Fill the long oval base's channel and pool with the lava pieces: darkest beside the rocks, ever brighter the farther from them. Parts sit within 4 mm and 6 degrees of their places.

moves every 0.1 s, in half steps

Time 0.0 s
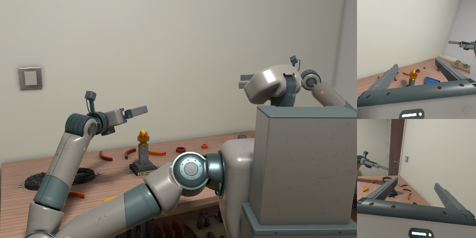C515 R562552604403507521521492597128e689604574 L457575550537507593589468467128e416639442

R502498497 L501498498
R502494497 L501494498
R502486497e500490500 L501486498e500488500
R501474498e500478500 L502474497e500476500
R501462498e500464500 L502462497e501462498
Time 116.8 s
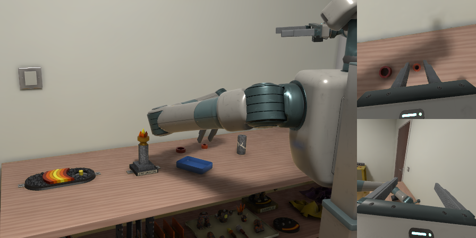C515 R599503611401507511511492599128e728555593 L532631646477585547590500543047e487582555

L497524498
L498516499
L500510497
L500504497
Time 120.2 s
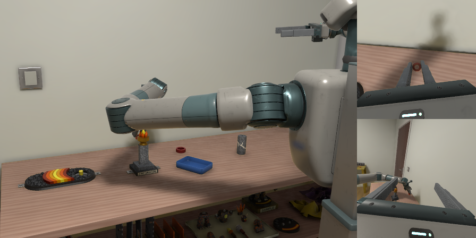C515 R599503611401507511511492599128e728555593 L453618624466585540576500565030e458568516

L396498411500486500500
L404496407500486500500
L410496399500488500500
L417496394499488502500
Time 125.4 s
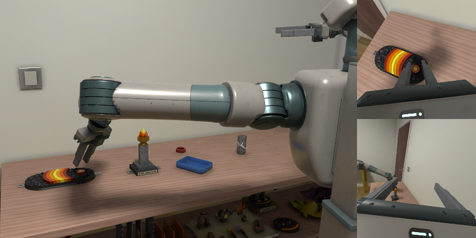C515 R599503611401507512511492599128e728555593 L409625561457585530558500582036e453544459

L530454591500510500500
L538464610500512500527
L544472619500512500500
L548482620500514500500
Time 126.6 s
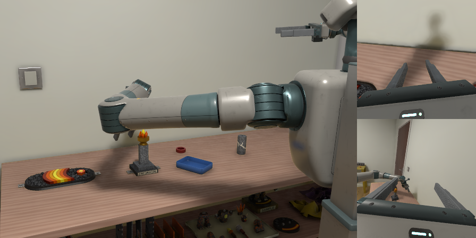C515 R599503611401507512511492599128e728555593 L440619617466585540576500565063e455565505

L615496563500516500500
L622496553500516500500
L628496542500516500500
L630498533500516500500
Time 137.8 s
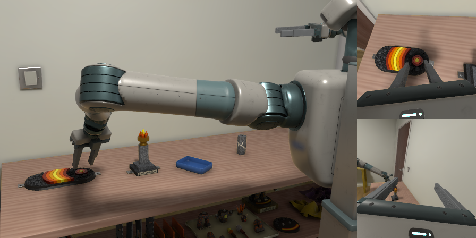C515 R599503611401507511511492599128e728555593 L414624550466585540576500565051e457535448

L549448430
L536448447
L523448469
L512452484
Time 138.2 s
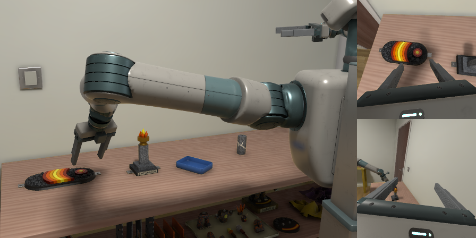C515 R599503611401507511511492599128e728555593 L420615541466585540576500565090e463528437

L506466495
hold
L503494500
hold
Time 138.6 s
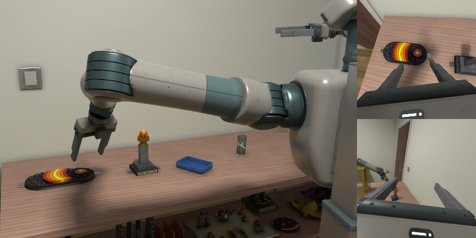C515 R598503611401507511511492599128e728555593 L420612541466585540576500565090e464526436

hold
hold
hold
hold
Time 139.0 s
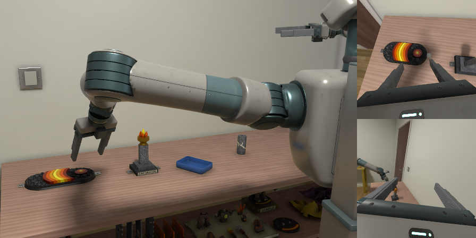C515 R599503611401507511511492599128e728555593 L420612541466585540576500565090e464526436

hold
hold
hold
hold
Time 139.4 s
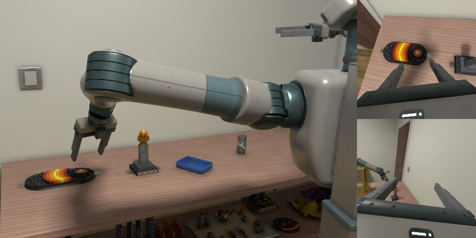C515 R599503611401507511511492599128e728555593 L420612541466585540576500565090e464526436

done
